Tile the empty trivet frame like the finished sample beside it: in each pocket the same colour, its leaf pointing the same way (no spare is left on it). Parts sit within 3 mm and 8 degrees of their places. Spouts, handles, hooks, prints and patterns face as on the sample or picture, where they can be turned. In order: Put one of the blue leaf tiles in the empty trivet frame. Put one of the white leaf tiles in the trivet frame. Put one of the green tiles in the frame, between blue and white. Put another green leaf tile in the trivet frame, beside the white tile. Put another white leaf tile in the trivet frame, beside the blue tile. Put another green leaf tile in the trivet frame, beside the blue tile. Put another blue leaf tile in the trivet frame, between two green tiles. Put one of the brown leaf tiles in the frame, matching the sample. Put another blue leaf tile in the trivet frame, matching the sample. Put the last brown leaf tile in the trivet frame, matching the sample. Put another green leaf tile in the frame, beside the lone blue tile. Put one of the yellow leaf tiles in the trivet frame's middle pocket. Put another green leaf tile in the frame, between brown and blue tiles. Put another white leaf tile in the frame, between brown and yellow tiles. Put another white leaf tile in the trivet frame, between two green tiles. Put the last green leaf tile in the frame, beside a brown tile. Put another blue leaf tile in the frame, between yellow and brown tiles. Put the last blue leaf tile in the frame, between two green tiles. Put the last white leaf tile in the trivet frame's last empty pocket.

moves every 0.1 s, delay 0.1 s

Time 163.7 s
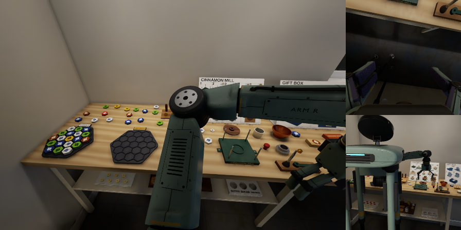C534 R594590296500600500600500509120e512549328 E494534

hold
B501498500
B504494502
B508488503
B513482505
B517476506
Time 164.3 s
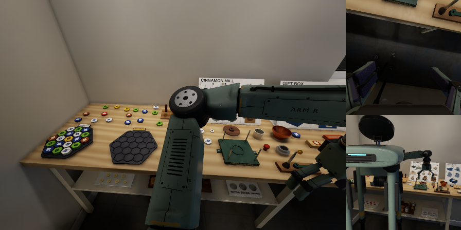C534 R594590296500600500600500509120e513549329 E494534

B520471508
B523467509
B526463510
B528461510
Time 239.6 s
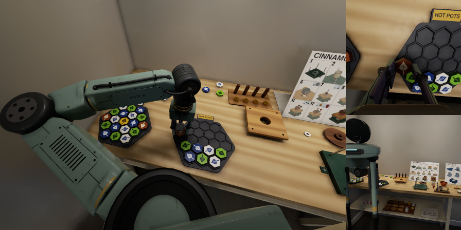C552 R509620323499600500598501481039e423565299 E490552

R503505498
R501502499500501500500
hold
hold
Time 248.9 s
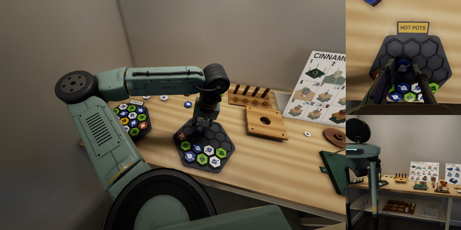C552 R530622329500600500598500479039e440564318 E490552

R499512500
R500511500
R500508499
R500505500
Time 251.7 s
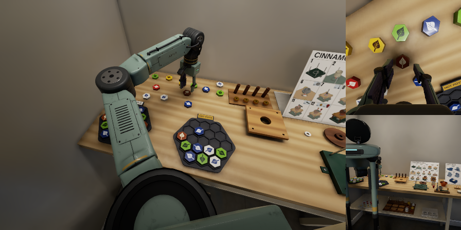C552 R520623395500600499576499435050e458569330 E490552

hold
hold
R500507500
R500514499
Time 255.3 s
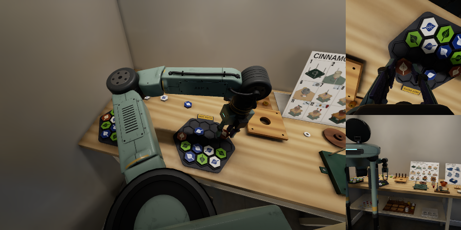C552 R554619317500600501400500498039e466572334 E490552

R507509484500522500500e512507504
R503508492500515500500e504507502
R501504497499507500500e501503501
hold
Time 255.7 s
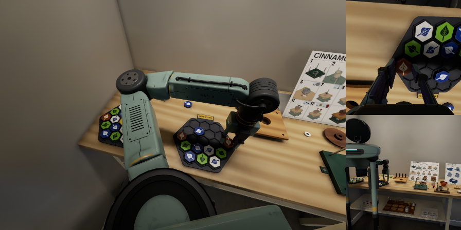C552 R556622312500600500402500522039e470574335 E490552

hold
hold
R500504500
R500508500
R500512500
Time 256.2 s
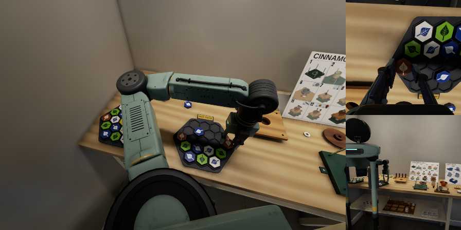C552 R556624312500600500402500521039e470576335 E490552

R500512500
R500508500
R500504500
hold
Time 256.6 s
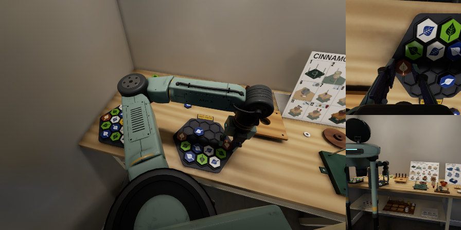C552 R556628313500600500402500521039e469578335 E490552

R500501500500501500511
hold
R500500500500500500500
hold
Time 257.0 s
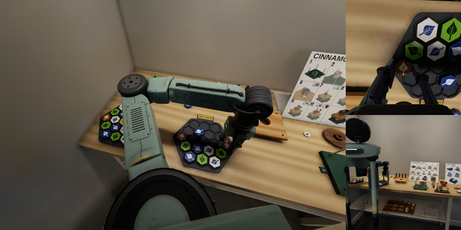C552 R556628313500600500402500522049e469578335 E490552

R500499500
R499494502
R498487506
R496482517500497500500
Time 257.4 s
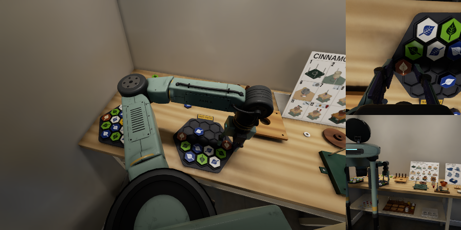C552 R556626313500600500402500522050e469577335 E490552

R493480530500492500500
R489485543500488500500e484491494
R487490553500484500500e481482492
R486496556500482500500e482478491
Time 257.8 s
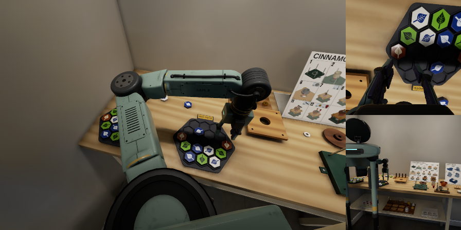C552 R553619327500600500400500510050e463572332 E490552

R486498558501481500500e487484493
R486499558501481500500e492495496
R485499559501481500500e499497499
R485500558501481500500e500499500
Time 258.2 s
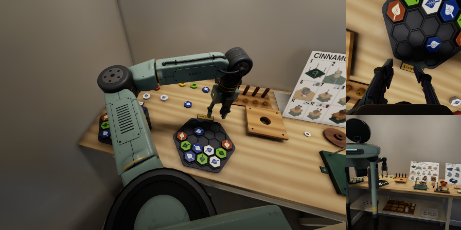C552 R547618350500600500401500483050e459568331 E490552

R486500558501481500500e504501502
R487501557501481500500e509500504
R486501559501480500500e514499506
R486500558501481500500e516497506
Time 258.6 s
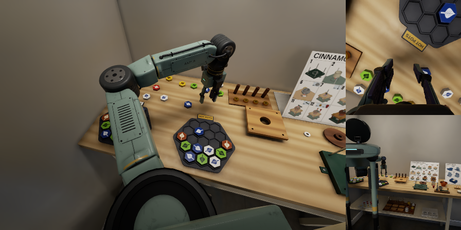C552 R541618374500600500410500457050e463568332 E490552

R486500558501481500500
R486502558501480500500
R487505555501481500500
R489508548501483501500e530501508
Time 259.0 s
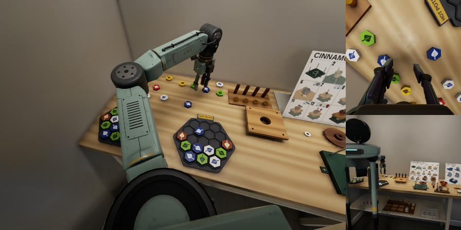C552 R535618398501600499425500434050e473568335 E490552

R492511536501485501500
R496511523502489501500
R499510512502493500500
R500506504501497500500
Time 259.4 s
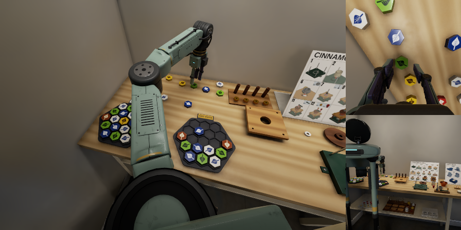C552 R532621411500600500439500421050e480569337 E490552

hold
hold
hold
hold
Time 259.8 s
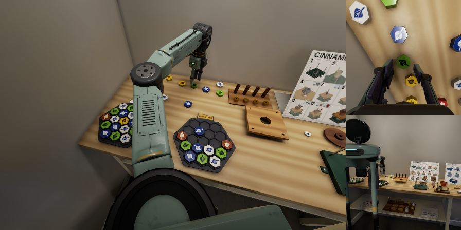C552 R532622411500600500440500420050e480569337 E490552

R501504500500501500500
R501507499500502500500
R501510499
R500510500
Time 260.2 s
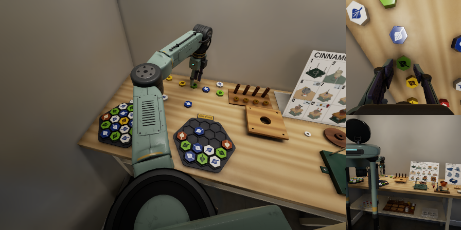C552 R532625411500600500439500421050e480570337 E490552

R499511500
R500512500
R500509500
R500505500500500500480
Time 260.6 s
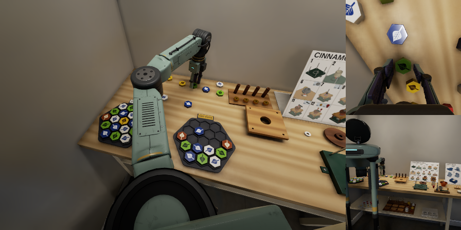C552 R532629411500600500439500421050e480573337 E490552

hold
hold
hold
hold
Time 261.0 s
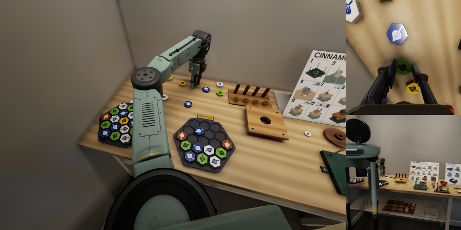C552 R532630411500600500439500421040e480573337 E490552

hold
R500499500
R500493499
R501486496500499500500
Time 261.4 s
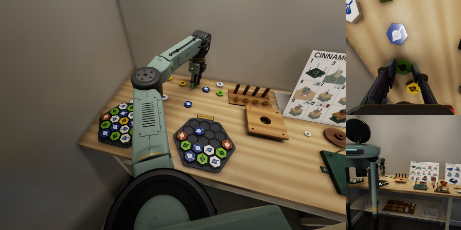C552 R532629411500600500439500421039e480573337 E490552

R501478486500496500500e487486496
R502474475500492500500
R502476461500487500500
R504483451499483500500e466493488
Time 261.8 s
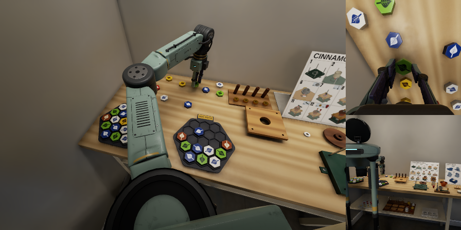C552 R533620402500600501447501415039e471569335 E490552

R504491444499481500500e466494487
R505497441499479500500e469496487
R505500440499478499500e471498487
R505500442498478499500e478496489
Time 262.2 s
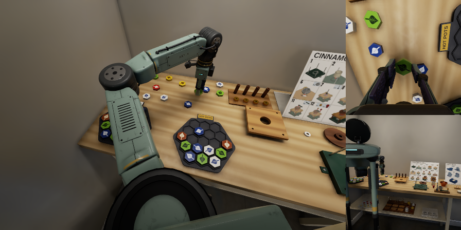C552 R534618381500600502470502405039e461566331 E490552

R505501442498479500500
R505501441498478500500
R505502441499478500500e485497491
R504503444499479500500e488494492
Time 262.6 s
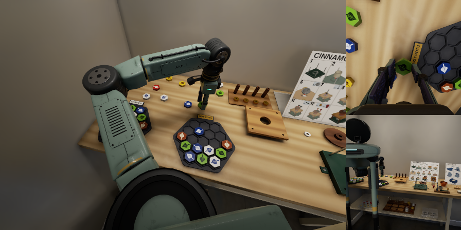C552 R536618355500600501504501400039e451565326 E490552

R504506452499481500500e493496495
R503508464499484499500e496501497
R502509476499488499500e497502498
R501508488499492500500e498500499
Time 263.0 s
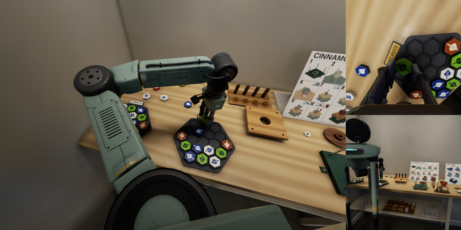C552 R537621339500600501526501404039e448564324 E490552

R501504495499495500500
hold
R500500500
hold
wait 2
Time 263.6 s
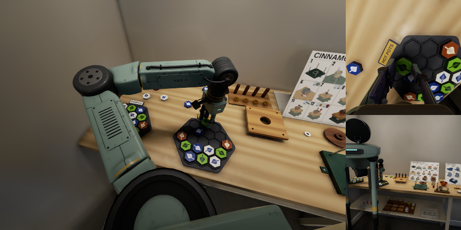C552 R537622338500600500531500405039e448564324 E490552

R500504500500501500500
R500509500500502500500
R500512500
R500511500
R500508500
